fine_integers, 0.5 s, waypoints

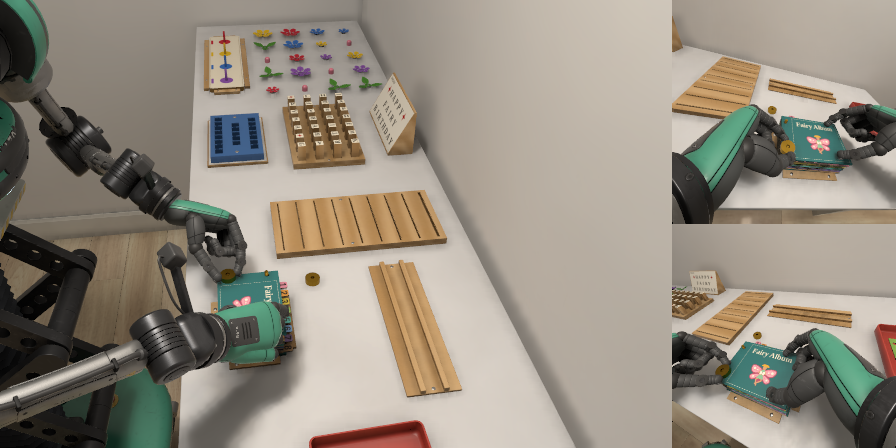R 460 -189 60, -7 67 -74, 99 12 1, 37, tips 18 11 125, 16 84 125, 6 44 72, -10 41 65, -22 39 58. L 421 -82 59, 25 -73 -63, -94 -33 1, 8, tips 15 -30 124, 16 -62 124, 6 -44 68, -10 -40 60, -21 -40 54. Base. Camera 502 -804 719, 10 78 -62, 99 -11 2
45961,-18903,5969,-16680,-18791,-6554,3720,1780,1146,12463,1584,8380,12501,633,4352,7238,-1005,4053,6471,-2169,3912,5814,42123,-8177,5903,20086,-14138,9397,755,1536,-3042,12400,1587,-6238,12444,610,-4357,6770,-969,-3985,5986,-2118,-3972,5426,0,0,0

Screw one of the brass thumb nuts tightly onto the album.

45894,-18906,5555,-16674,-18783,-6432,3780,1475,1076,12458,1527,8360,12507,635,4368,7209,-1008,4057,6490,-2106,3901,5738,42201,-8263,5558,17208,-16636,7955,0,1866,-6170,11076,2084,-3400,11166,614,-4358,6327,-969,-4085,5686,-2137,-4115,5110,-18,14,1
